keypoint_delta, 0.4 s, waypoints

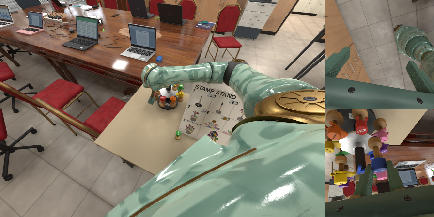R -28 405 467, -1 74 67, -100 -1 0, 26. L -476 109 -276, 0 100 0, 80 0 60, 110. Base. Head -37 53. Camera 1422, 0 79 61, 100 0 0

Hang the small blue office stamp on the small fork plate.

R526490500484499501504500498 L500500500499500500499500500 B500500500
